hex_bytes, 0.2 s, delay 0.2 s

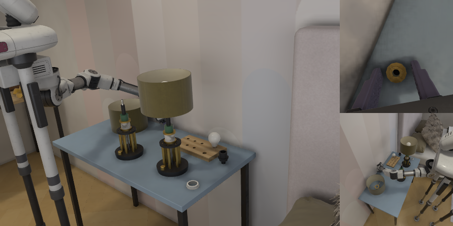R -66 787 1822, 37 93 -5, -14 0 -99, 44. Base. Camera 802, -3 35 94, 100 8 0

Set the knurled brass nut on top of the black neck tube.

800800800800800800F58800800800
